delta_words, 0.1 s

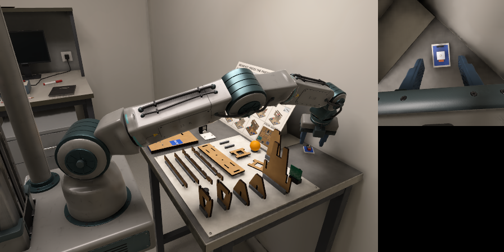R 454 454 813, 11 92 38, 96 0 -28, 56. Base. Camera 1370, 0 43 90, 100 1 0

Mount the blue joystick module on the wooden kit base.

R right 2 down 10 away 4 close 9 B500500500
